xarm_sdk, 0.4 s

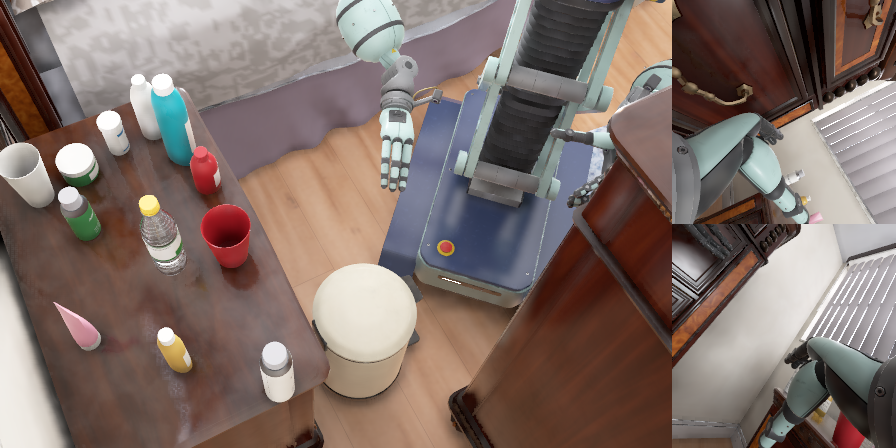R 457 -232 795, 73 16 -66, 65 14 75, 96, tips 15 -12 123, 21 106 124, 4 106 125, -13 107 122. L 461 42 993, 48 -87 11, -88 -47 7, 96, tips 15 12 123, 21 -106 124, 4 -106 125, -13 -107 122. Camera 1222 -145 2029, -45 -12 -88, -30 95 2
right.set_servo_cartesian([457.3, -231.7, 795.4, 131.6, -0.2, 102.0])
right.set_gripper_position(850)
right.move_thumb(15.0, -12.0, 123.1)
right.move_index(21.1, 105.7, 124.2)
right.move_middle(4.0, 106.3, 125.3)
right.move_ring(-12.5, 106.7, 121.6)
left.set_servo_cartesian([460.5, 42.2, 993.3, 34.0, -82.7, 84.5])
left.set_gripper_position(850)
left.move_thumb(15.0, 12.0, 123.1)
left.move_index(21.1, -105.6, 124.2)
left.move_middle(4.0, -106.2, 125.3)
left.move_ring(-12.6, -106.9, 121.5)

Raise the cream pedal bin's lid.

right.set_servo_cartesian([457.5, -202.3, 766.3, 131.6, -0.2, 102.0])
right.set_gripper_position(716)
right.move_thumb(15.0, 0.3, 124.1)
right.move_index(21.1, 93.5, 125.4)
right.move_middle(4.0, 93.5, 125.3)
right.move_ring(-12.5, 94.1, 121.7)
left.set_servo_cartesian([460.5, 42.2, 993.2, 34.1, -82.7, 84.4])
